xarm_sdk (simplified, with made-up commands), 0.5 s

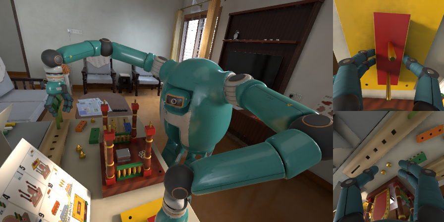R 545 -338 204, 0 0 -100, -84 -54 0, 44, tips 0 -31 145, 12 30 147, -12 30 147. L 450 312 32, 1 0 -100, 96 -29 1, 56, tips 0 39 146, 12 -34 147, -12 -34 147. Base. Camera 673 456 539, -67 -63 -38, -72 69 12
right.set_servo_cartesian([544.6, -338.0, 204.3, 179.9, -0.1, -57.3])
right.set_gripper_position(296)
right.move_thumb(0.0, -31.2, 145.1)
right.move_index(11.5, 30.0, 146.8)
right.move_middle(-11.5, 29.5, 146.5)
left.set_servo_cartesian([450.4, 311.9, 31.8, 179.5, 0.1, 72.9])
left.set_gripper_position(379)
left.move_thumb(0.0, 39.1, 145.8)
left.move_index(11.5, -34.2, 146.6)
left.move_middle(-11.5, -34.3, 146.7)
base.move(0.0, 0.0, 0.0)

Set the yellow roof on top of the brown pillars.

right.set_servo_cartesian([544.5, -337.8, 204.3, 179.9, -0.1, -57.3])
right.move_index(11.5, 30.4, 146.7)
left.set_servo_cartesian([450.1, 312.0, 46.9, 179.5, 0.1, 72.9])
left.set_gripper_position(226)
left.move_thumb(0.0, 11.1, 138.9)
left.move_index(11.5, -13.1, 141.8)
left.move_middle(-11.5, -13.0, 141.8)
base.move(0.1, -0.1, 0.0)
